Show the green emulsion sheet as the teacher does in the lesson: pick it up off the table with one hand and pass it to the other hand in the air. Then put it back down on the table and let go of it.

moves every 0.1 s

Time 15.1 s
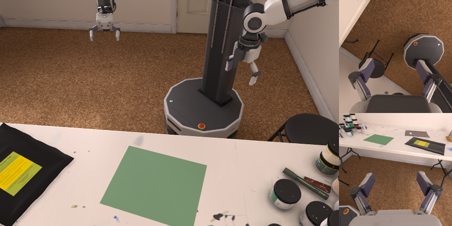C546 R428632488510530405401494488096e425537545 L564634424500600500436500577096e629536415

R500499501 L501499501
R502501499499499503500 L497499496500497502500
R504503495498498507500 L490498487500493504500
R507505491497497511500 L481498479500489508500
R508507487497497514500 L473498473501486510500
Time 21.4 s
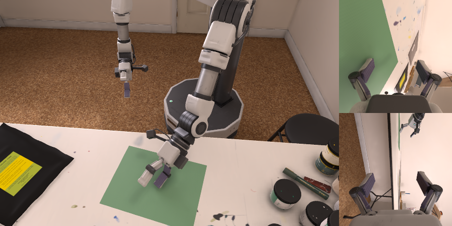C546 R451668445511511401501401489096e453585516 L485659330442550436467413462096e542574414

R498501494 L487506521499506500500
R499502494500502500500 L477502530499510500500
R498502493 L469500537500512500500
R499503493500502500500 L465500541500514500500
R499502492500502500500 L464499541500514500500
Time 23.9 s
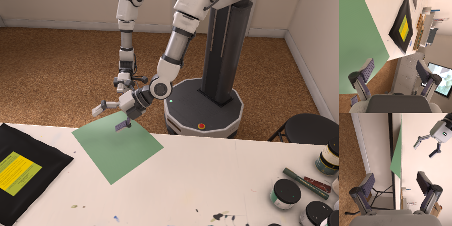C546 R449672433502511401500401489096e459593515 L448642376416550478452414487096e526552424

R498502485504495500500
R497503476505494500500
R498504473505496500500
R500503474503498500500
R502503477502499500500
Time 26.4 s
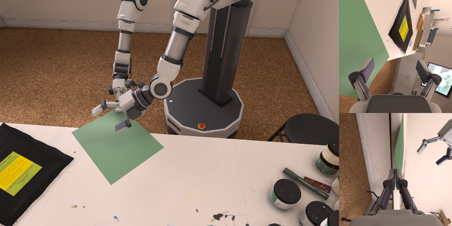C546 R448671417509518402501402482001e463598515 L448642376416550478452413487096e526552424

R500487504503497498500 L504486504505499502500
R499474507506495494500 L508473506511499503500
R497458510509493491500 L512462508516498504500
R497451513511491488500 L515459511518498504500
R495445514511491487500 L516459513519498504500
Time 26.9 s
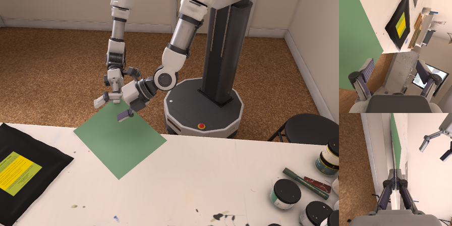C546 R447658420518526405493404472001e459578511 L452631378415550484456415470096e532541423

R494443515512492485500 L517459514519498503500
R494443515512493484500 L518460515520499503500
R494444515512493483500 L520460517520499503500
R494447516512494484500 L521461518520499503500
R493449516513496484500 L521461519519499502500
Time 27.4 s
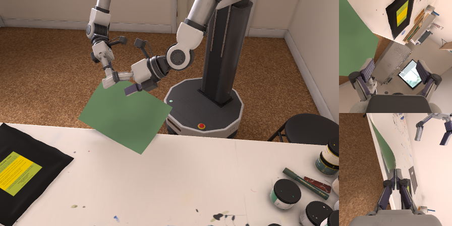C546 R445635426534536413476414455001e456551513 L460614384413548495461425446096e544524422

R494452516515497485500 L520463520519499502500
R493455516516498486500 L519465522520500501500
R494459516516498487500 L516468524520501500500
R494462516517499488500 L513470526519503498500
R494465516518500489500 L509474529518504495500
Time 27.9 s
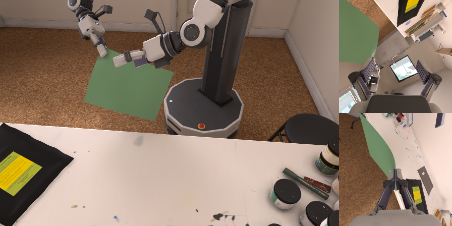C546 R441613434547548426460437434001e455534518 L469597395412546511463447424096e557513423

R493468516519502491500 L506477530517505492500
R493471516519503493500 L502481531515505488500
R494474515520503494500 L499484532513505486500
R494477514520504496500 L497488532510505484500
R494480514520506497500 L496491530507505482500
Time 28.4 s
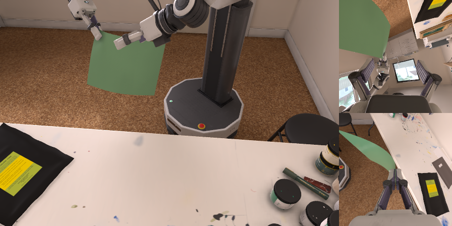C546 R438600440550563441450465421001e457524522 L470589409423557529450474417096e557504431

R495483513519507499500 L494493528503504481500
R495484513519507500500 L494495527501503481500
R496486512518507501500 L494497525498502482500
R496488511517508501500 L494498522497502483500
R497491510514507501500 L494499519496501485500
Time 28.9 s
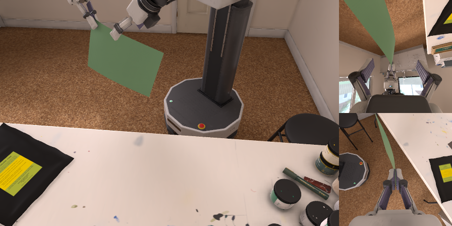C546 R436593445544578456440489420001e460518524 L467587420445577532442491419096e545497444

R497493508511506502500 L495500515496500488500
R499496506507504501500 L497499509497500493500
L499499505
hold
hold
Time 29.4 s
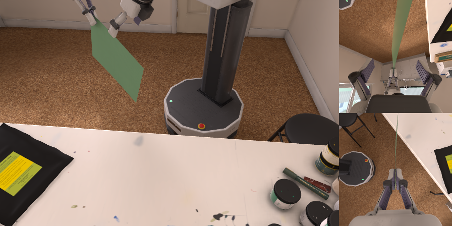C546 R435591447541583463436497423001e462517523 L465587424454584529441495420096e540496451

hold
hold
hold
hold
hold
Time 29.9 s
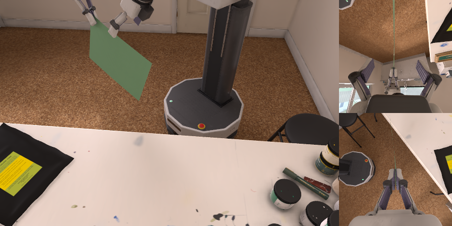C546 R435591447541583463436497423001e462517523 L465587424454584529441495420096e540496450

hold
hold
hold
hold
hold
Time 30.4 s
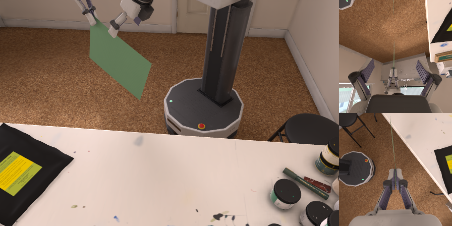C546 R435591447541583463436497423001e462517523 L465587424454584529441495420096e540496450

hold
hold
hold
hold
hold
L494510505501501499500
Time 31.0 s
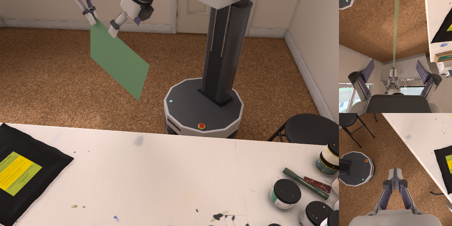C546 R435591447541583463436497423001e462517523 L465587424454584529441495420096e540496450

L487521509502501499491
L482530512
R499500501500500500500 L482530512501500499488
R500500502 L485527512
L488522510
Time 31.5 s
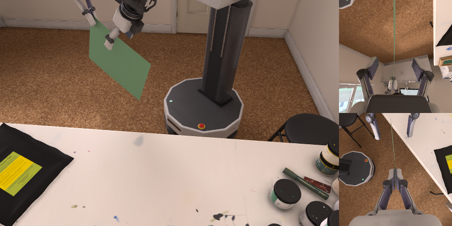C546 R435592447541583463436497423001e462517523 L457601429456584532440499420080e530504451

L493513507
hold
R501499501
L501499501500500501460
L501499501500500501460
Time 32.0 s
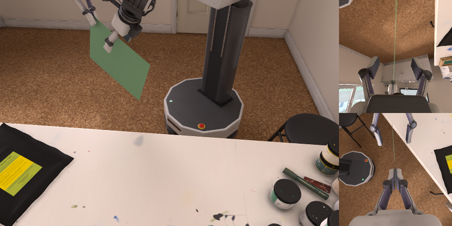C546 R435591447541583463436497423001e462517523 L456603430455584532440498420068e527506451

L501499501499500500460
L501499501499500500460
L500499501500500500464
hold
hold
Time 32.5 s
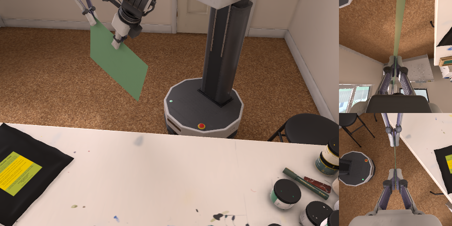C546 R435591447541583463436497423001e462517523 L456603430455584532440498420001e527506451

hold
L501499502
hold
hold
hold
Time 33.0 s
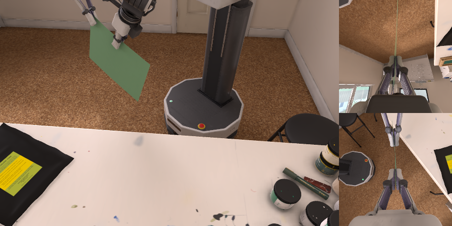C546 R435591447541583463436497423001e462517523 L456603430455584532440498420001e527506451

hold
hold
R501499502500500500528
hold
hold
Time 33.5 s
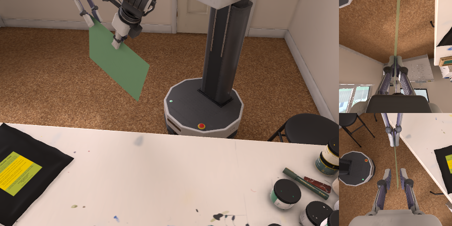C546 R435591447541583463436497423022e462517523 L456603430455584532440498420001e527506451

hold
R499498502500500500540
R492491509500500500540
R483483518500500500540 L501499500500500501500
R474478527500500500532 L504498493501500505500
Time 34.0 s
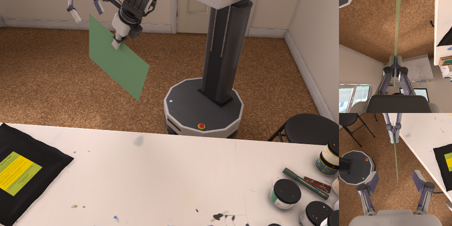C546 R431588451541583463436497423084e460515526 L456603429454583532440498420001e527506451

R471480532 L509496485502500510500
R474494535 L514495475503499515500
R480510536 L517496468502498519500
R486518533 L518496463501497521500
R490516526 L518496462498496521500
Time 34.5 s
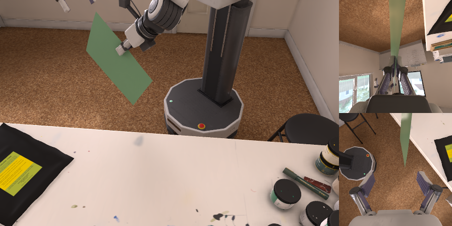C546 R420589466541583462436497423096e452511536 L463601415433566533444484419001e540508436

R495510516 L519497462496494520500
L519498461493493519500
L519499459491493518500
L519500458488492516500
L518502457486491514500
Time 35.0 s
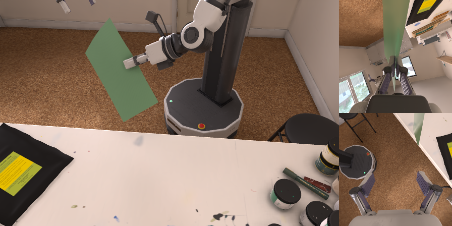C546 R419590469541583463436497423096e450511537 L472601396413547517462459417001e557515422

L518503458484491512500
L517505457483491509500
L517506457482491507500
L516508457481491505500
L515510457480491503500
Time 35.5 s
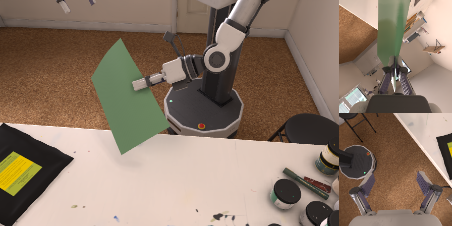C546 R419590469541583463436497423096e450511537 L480605374407536493479433429001e567523414

L514512457479491501500
L513515457479491498500
L513517458479492496500
L512519459480493495500
L512522460480494493500
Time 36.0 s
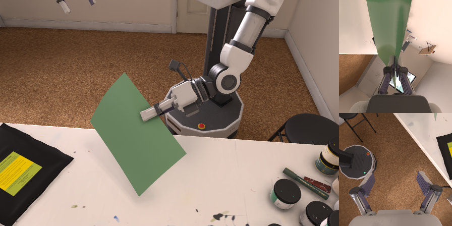C546 R419590469541583463436497423096e450511537 L486612356410534473484415450001e567533410

L512526462481494491500
L513532464482495488500
L514538468484496486500
L514547476489498484500
L514555486495499483500
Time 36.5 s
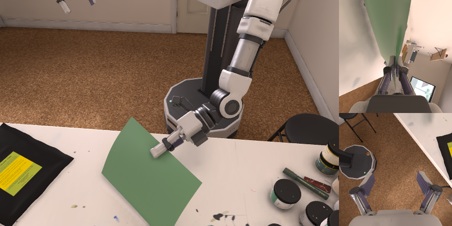C546 R419590469541584463436497423096e450511537 L493632338420543458467410472001e562547407

L513559498501499482500
L511560507505499482500
R500499502 L509557511507500483500
L507554511507500484500
L505544508505500487500
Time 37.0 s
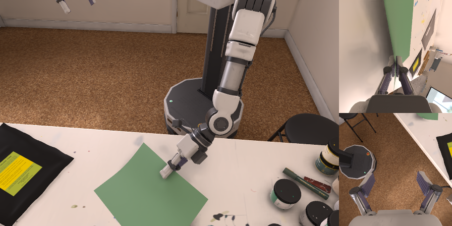C546 R419590469541583463436497423096e450511538 L498659339435566462444425465001e555562408

L503534505504499490500
L501518503
hold
hold
hold
hold
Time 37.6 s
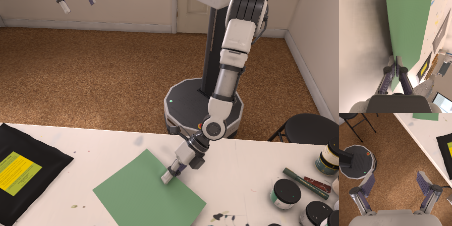C546 R419590469541583463436497423096e450511537 L498666340439570463440429463001e552569409

hold
L500498503
hold
L500498503
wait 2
L496493500502501497513
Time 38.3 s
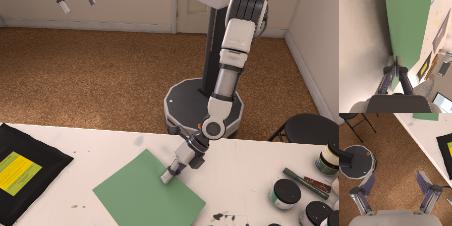C546 R419590469541583463436497423096e450511537 L498666340439570463440429463001e551569409

L490487498503502494540
L485485495504503492540
L485489496505503490540
L487495498506503489540
L492500502506502489540
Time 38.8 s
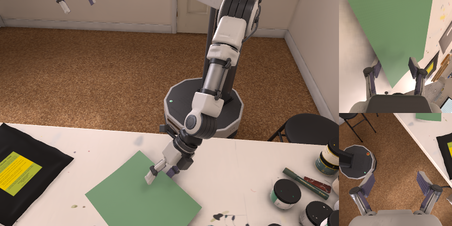C546 R419590469541583463436497423096e450511537 L491662338449581473428442461075e547571411

L504501510504501492531
L516498518
L521484524500501500500
L520471526499502501500
L512459523499504502500
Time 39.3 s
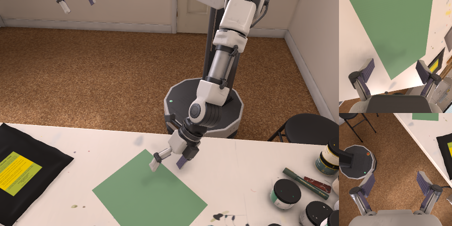C546 R419590469541583463436497423096e450511537 L498656346451584475426445462096e550558410

L505455519499506502500
L500458513499506503500
L499467510500505502500
L500480507
hold
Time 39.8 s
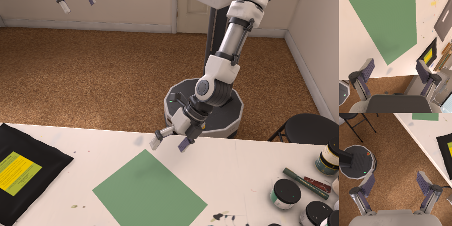C546 R419590469541583463436497423096e450511537 L498641350447582477425443468096e557541410

hold
L500499501
hold
hold
hold
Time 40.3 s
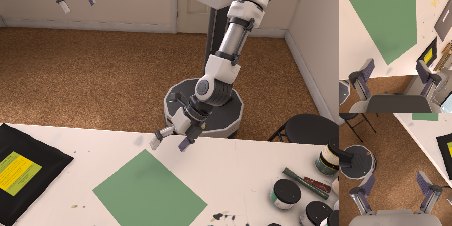C546 R419590469541583463436497423096e450511537 L498641350447582478425443467096e557541410

hold
hold
hold
hold
hold
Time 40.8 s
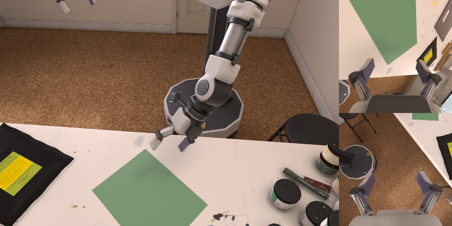C546 R419590469541583463436497423096e450511537 L498641350447582478425443467096e557541410

done
